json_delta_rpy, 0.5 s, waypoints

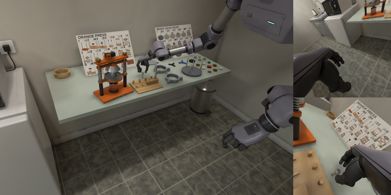R 425 -550 850, 0 0 -100, 77 -64 0, 34, tips 15 23 125, 23 72 125, 5 72 125, -11 40 66, -27 38 59. L 200 256 948, -14 -15 -98, -99 10 12, 59, tips 15 -9 124, 24 -84 125, 5 -84 126, -11 -40 66, -27 -37 60. Base. Camera 654 650 1479, -18 -79 -58, -98 18 6

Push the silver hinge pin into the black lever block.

{"right": {"position": {"x": 0.5, "y": 0.3, "z": -15.4}, "rotation": {"roll": -0.1, "pitch": 0.0, "yaw": -0.2}, "grip": 0.18, "thumb": {"thumb_x": 0.1, "thumb_y": 9.3, "thumb_z": 0.0}, "index": {"index_x": -1.4, "index_y": -9.9, "index_z": 0.0}, "middle": {"middle_x": 0.0, "middle_y": -9.4, "middle_z": 0.0}, "ring": {"ring_x": 0.0, "ring_y": 0.0, "ring_z": -0.1}, "little": {"little_x": 0.2, "little_y": 0.1, "little_z": 0.0}}, "left": {"position": {"x": 0.0, "y": -0.3, "z": 0.0}, "thumb": {"thumb_x": 0.0, "thumb_y": -0.2, "thumb_z": 0.0}, "index": {"index_x": 0.3, "index_y": -0.4, "index_z": 0.0}, "middle": {"middle_x": 0.0, "middle_y": 0.1, "middle_z": 0.0}, "ring": {"ring_x": -0.3, "ring_y": -0.6, "ring_z": -0.7}, "little": {"little_x": -0.2, "little_y": 0.0, "little_z": -0.3}}}
